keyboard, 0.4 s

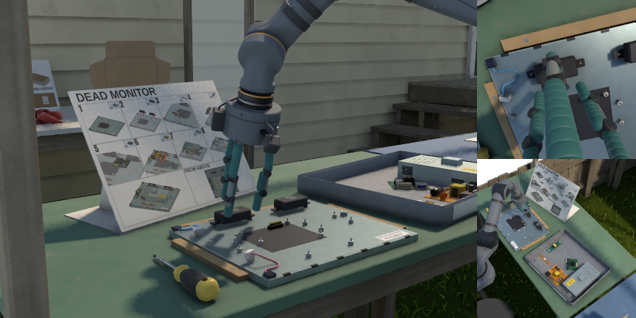R -3 301 1069, -16 97 20, 41 -13 91, 61. Base. Camera 362, 0 20 98, 100 0 0

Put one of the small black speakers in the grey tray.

> a2 f13 w3
